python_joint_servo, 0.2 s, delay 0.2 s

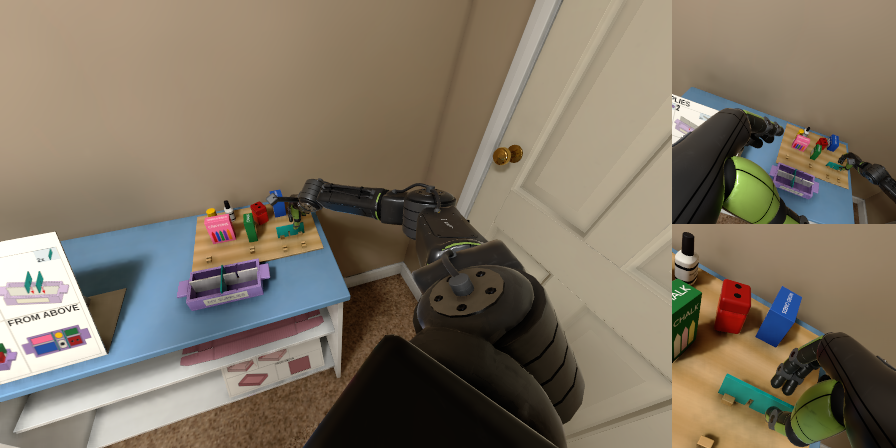R joints 49 57 -61 68 43 -42 61, 597 -482 824, 15 11 -98, 82 -56 6, 18, tips 15 30 124, 24 63 125, 7 64 126, -10 40 66, -21 39 60. L joints 99 38 -39 97 95 -90 82, 441 81 1376, -12 -77 -62, -99 7 11, 96, tips 15 12 123, 21 -106 124, 4 -106 125, -13 -107 122, -28 -104 102. Torso joints 443. Base. Head -50 43. Camera 77 -65 1418, 47 -57 -68, -77 -64 0
right.servo_j([0.851, 0.990, -1.058, 1.186, 0.751, -0.741, 1.065])
right.gripper.move(0.018)
right.move_thumb(0.015, 0.030, 0.124)
right.move_index(0.024, 0.063, 0.125)
right.move_middle(0.007, 0.064, 0.126)
right.move_ring(-0.010, 0.040, 0.066)
right.move_little(-0.021, 0.039, 0.060)
left.servo_j([1.729, 0.664, -0.681, 1.691, 1.658, -1.566, 1.427])
left.gripper.move(0.096)
left.move_thumb(0.015, 0.012, 0.123)
left.move_index(0.021, -0.106, 0.124)
left.move_middle(0.004, -0.106, 0.125)
left.move_ring(-0.013, -0.107, 0.122)
left.move_little(-0.028, -0.104, 0.102)
torso.move(0.443)
base.move(0.000, 0.000, 0.000)
head.move(-0.878, 0.743)

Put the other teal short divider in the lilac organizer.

right.servo_j([0.840, 0.971, -1.058, 1.157, 0.738, -0.720, 1.069])
right.move_middle(0.007, 0.063, 0.125)
right.move_little(-0.022, 0.039, 0.060)
